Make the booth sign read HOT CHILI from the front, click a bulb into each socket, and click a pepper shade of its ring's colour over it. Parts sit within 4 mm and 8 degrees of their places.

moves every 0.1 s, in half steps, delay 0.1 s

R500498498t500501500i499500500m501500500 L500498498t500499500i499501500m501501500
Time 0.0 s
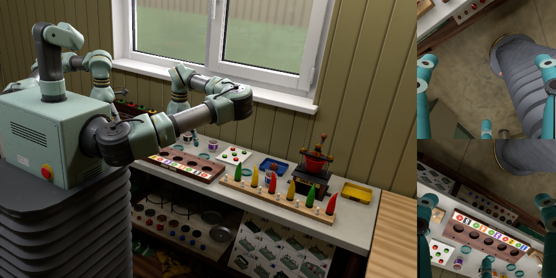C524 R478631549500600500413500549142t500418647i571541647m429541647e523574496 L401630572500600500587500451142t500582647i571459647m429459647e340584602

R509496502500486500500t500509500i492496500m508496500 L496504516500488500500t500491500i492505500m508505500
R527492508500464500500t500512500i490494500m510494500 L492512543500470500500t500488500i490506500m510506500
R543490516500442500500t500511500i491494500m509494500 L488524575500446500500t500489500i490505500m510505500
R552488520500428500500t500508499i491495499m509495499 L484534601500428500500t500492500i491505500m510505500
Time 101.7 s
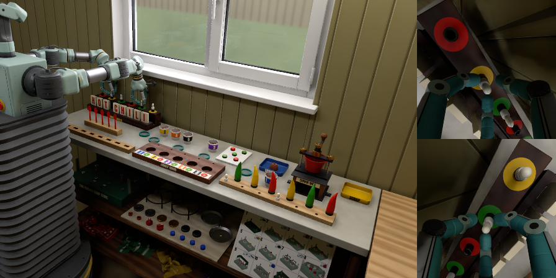C524 R410663736514597519448524418033t500475646i522512646m479511646e400595652 L357663770519595525550469581034t500525647i523488646m478489646e284600716

R501452465523490486500 L500470475537500476500i498500500
R510452448513480495500 L508472467528494480500
R520450431500468502500 L517476454515486488500
R526450415491462506500 L526480433498476499500
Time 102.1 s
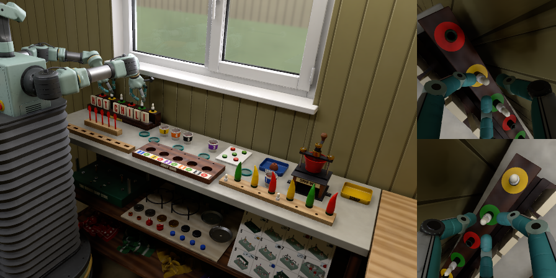C524 R411655731519593531456536418034t500475646i522513647m479512646e412588642 L357659767529586542544449574034t500525647i522488646m479488646e273598719

R528450408486460510500 L536486414485470508500
R527454413485462508500 L542488398477466514500m499500500
R523460426487468507500 L542490397473464515500
R514474451 L539492401475466515500
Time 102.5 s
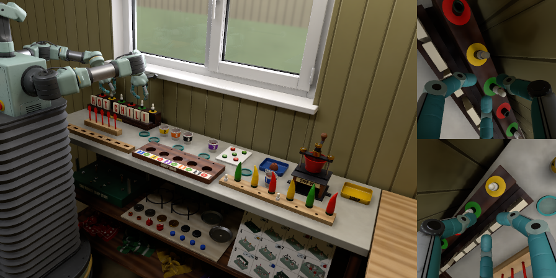C524 R415648718509596528472529408034t500475646i522513647m479512646e421583630 L363657754519590540533456583034t500525647i522488646m479488646e284594716

R506486474 L532494415478470512500
R498494490498496500500 L521494443485480508500
R497496497498498500500
hold
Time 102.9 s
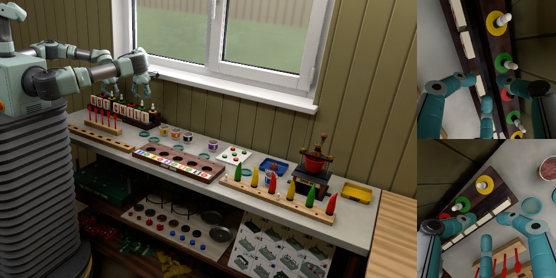C524 R417646713506596526478527406034t500475646i522513647m479512646e422582628 L368656742508594532522467592034t500525647i522488646m478488646e293592712

hold
hold
hold
hold
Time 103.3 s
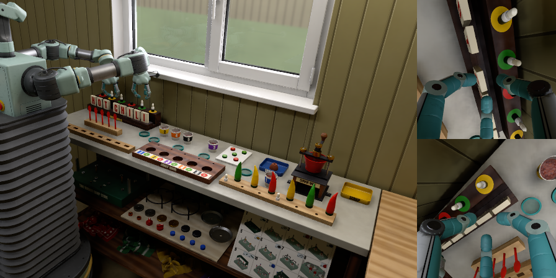C524 R417646713505597525479526406034t500475646i522513647m479512646e422582628 L368656741508595531521468592034t500525647i522488646m478488646e294592712

L496498499
L494500501
hold
hold
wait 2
